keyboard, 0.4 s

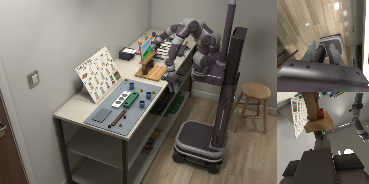R 114 1127 2363, -41 0 -91, 90 -17 -41, 5. L 254 1164 1751, 20 96 -18, -58 27 77, 40. Base. Camera 2112, 0 56 83, 100 0 0

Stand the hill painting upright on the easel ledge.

R> w1 z19
